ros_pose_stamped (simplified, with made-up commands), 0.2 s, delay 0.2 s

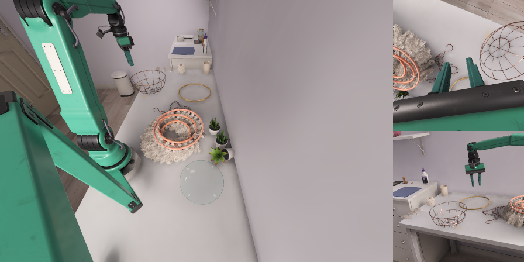R 327 322 307, 0 0 -100, 24 97 0, 31. Camera 36 -465 585, 48 47 -74, 70 -72 0
pose: {position: {x: 0.3273, y: 0.3221, z: 0.3070}, orientation: {x: -0.119, y: -0.993, z: 0.000, w: 0.000}}
gripper: {position: 0.0305}

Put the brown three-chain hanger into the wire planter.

pose: {position: {x: 0.3446, y: 0.2796, z: 0.2462}, orientation: {x: -0.293, y: -0.956, z: 0.000, w: 0.000}}
